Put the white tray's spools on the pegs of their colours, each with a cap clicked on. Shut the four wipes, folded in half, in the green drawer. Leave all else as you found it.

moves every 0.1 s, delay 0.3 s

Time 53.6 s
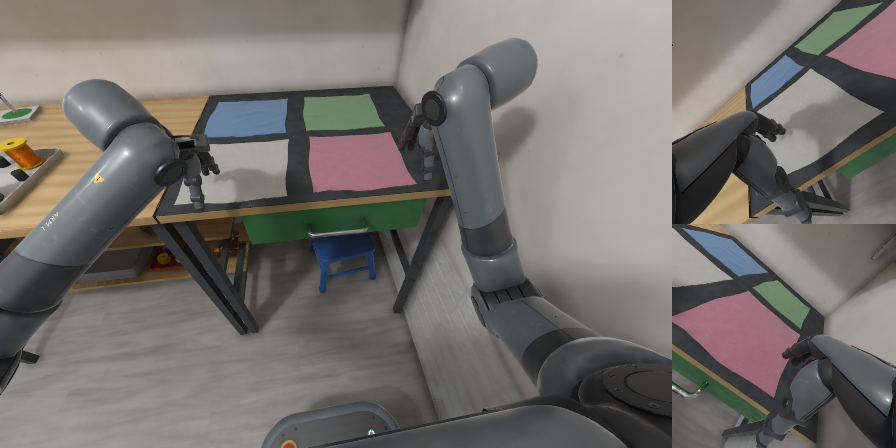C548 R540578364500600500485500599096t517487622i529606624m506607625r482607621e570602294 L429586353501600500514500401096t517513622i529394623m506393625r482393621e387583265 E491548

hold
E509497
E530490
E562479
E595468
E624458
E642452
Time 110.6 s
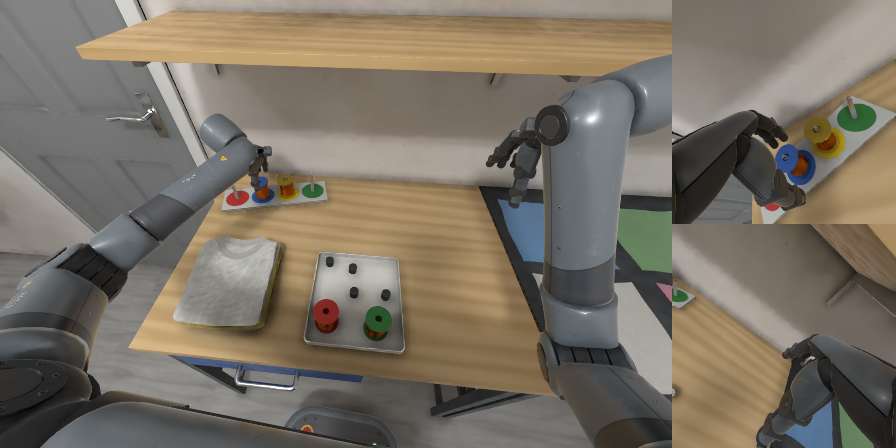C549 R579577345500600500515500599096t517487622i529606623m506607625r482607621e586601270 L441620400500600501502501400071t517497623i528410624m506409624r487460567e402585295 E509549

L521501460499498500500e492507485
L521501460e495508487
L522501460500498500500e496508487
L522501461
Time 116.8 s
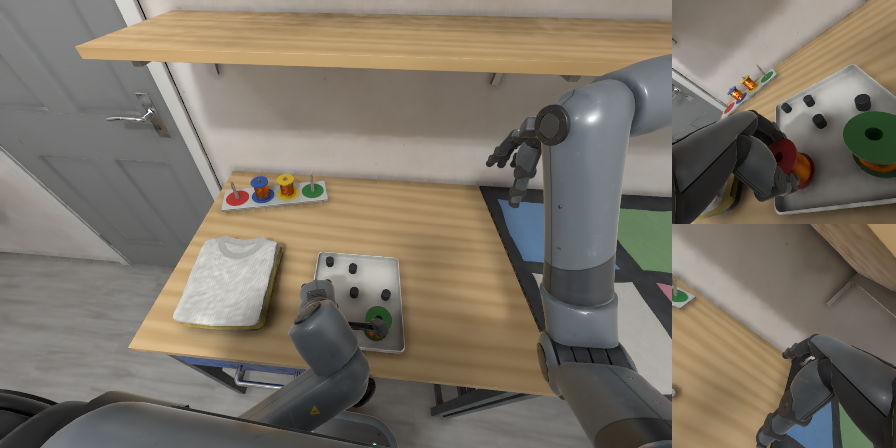C549 R579577345500600500515500599096t517487622i529606623m506607625r482607621e586601270 L493637304500600500518500402035t517479623i526427625m506429624r487459557e429623232 E509549

L493472531
L491477535
L488479536t501489498
L481485535501501500500
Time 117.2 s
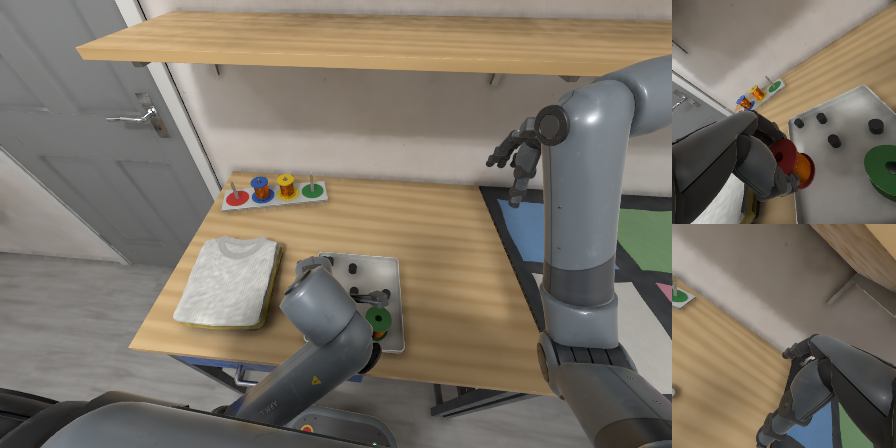C549 R579577345500600500515500599096t517487622i529606623m506607625r482607621e586601270 L491623311500600500518500402035t517480623i526427625m506429625r486458556e436625240 E509549

L475492534501502500500
L472497533500502500500
L471498533500502501500e480496519
L471499532501502501500e472494521
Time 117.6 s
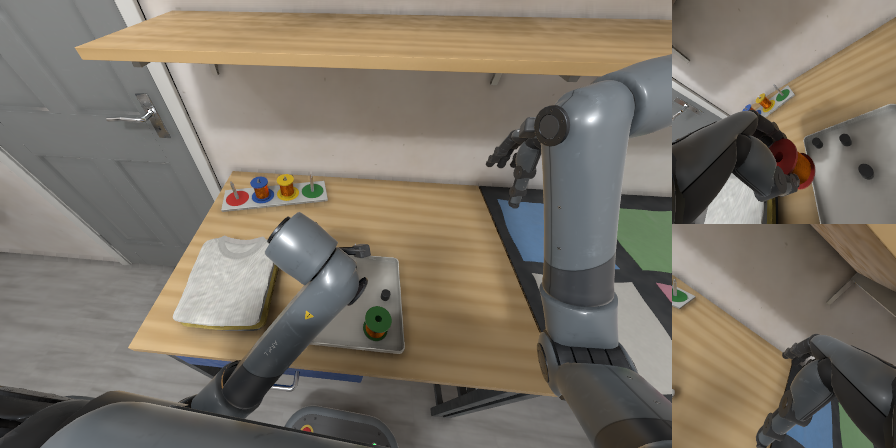C549 R579577345500600500515500599096t517487622i529606623m506607625r482607621e586601270 L485616327500600500517500401035t516480623i526427625m506429625r486458556e442624252 E509549

L470498533501502500500e477494517
L470498532501502500500e486495514
L471498532501502500500
L471499532501502500500
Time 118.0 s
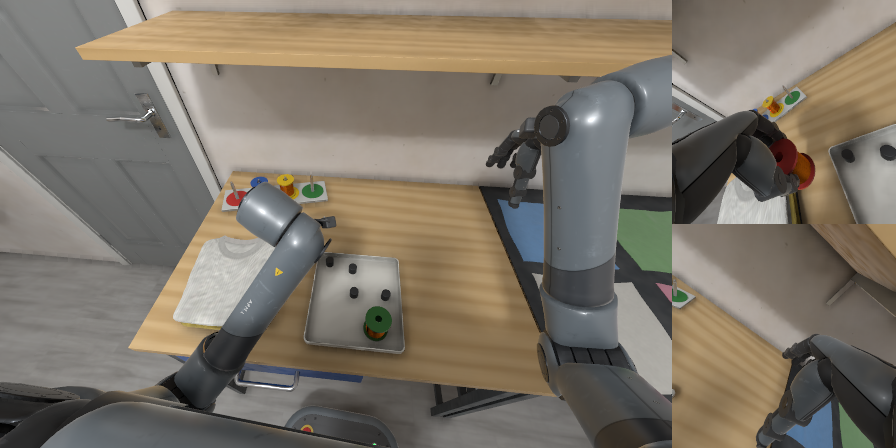C549 R579577345500600500515500599096t517487622i529606623m506607625r482607621e586601270 L472616341500600499514499401035t516480623i526427625m506429625r486458556e435623260 E509549

L472499533501502500500
L471499532500502501500
L471498532
L471498533501502500500
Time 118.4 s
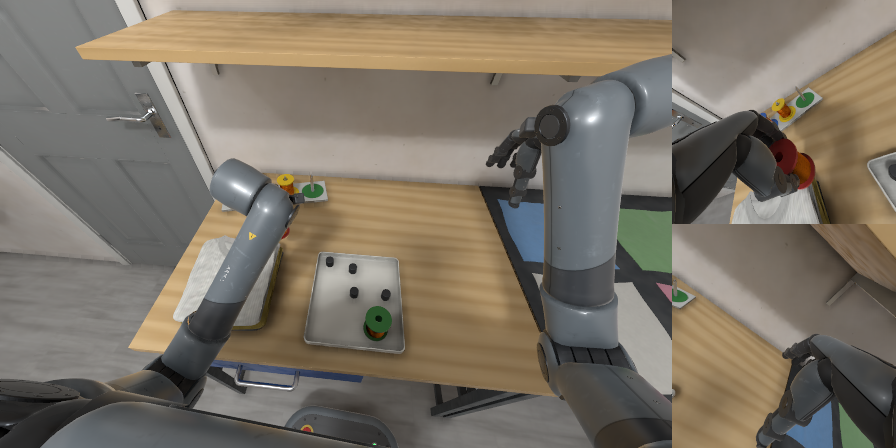C549 R579577345500600500515500599096t517487622i529606623m506607625r482607621e586601270 L460616355500600500511500401035t516480623i526427625m506429625r486458556e430620266 E509549

L471499533501502500500
L471499532501502500500
L471498532501502500500
L472498532501502501500
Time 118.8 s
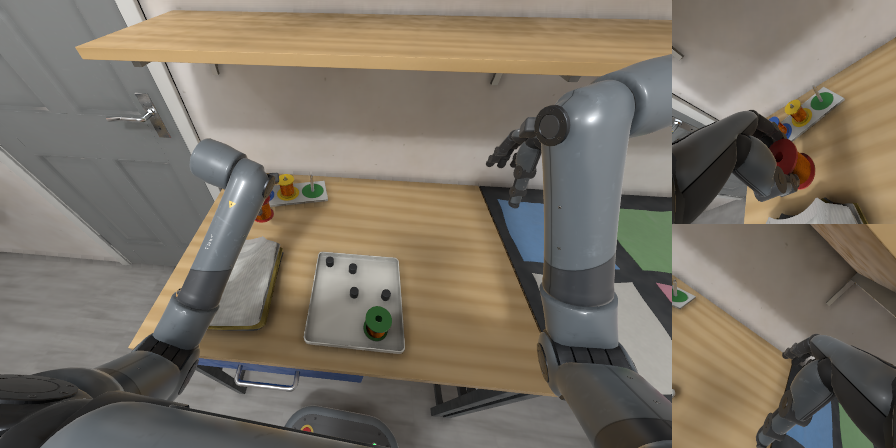C549 R579577345500600500515500599096t517487622i529606623m506607625r482607621e586601270 L449615368500600499509499400035t516480623i526427625m506429625r486458556e427616274 E509549

L472498532501502501500
L471499533500502500500
L471499533500502500500
L471498533501502501500t502490498m500505498
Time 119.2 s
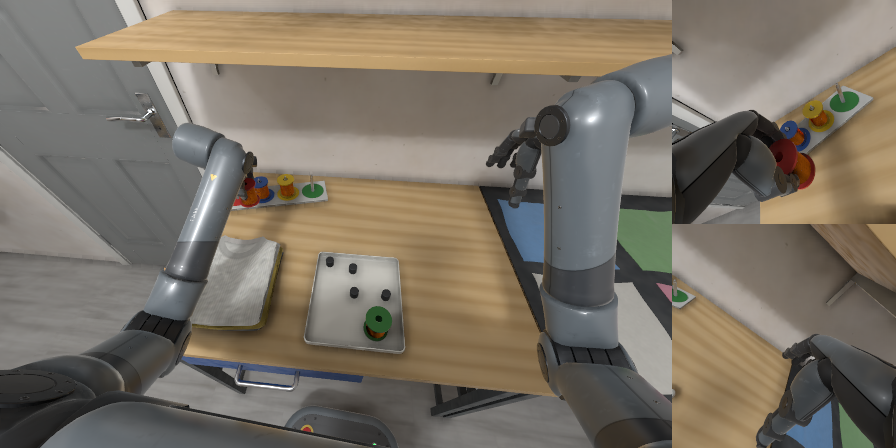C549 R579577345500600500515500599096t517487622i529606623m506607625r482607621e586601270 L435615384500600500505500400035t516480623i526427625m506429625r486458556e423611282 E509549

L471498532501502501500
L474499529
L478500525501501500500t501488498
L486504517
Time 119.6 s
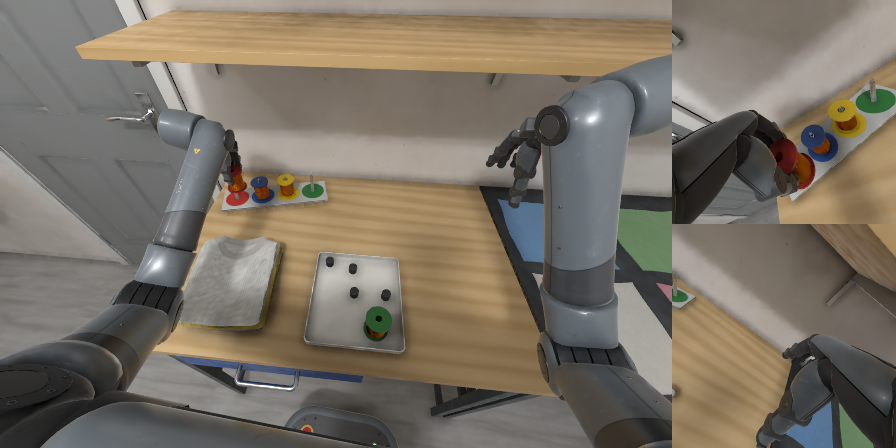C549 R579577345500600500515500599096t517487622i529606623m506607625r482607621e586601270 L422615398500600499502499400035t517480623i526428625m506429624r486458556e420603291 E509549

L493508508501501501500t501487498i499508498m500506498
L498507502
hold
Lt501486498i499509498
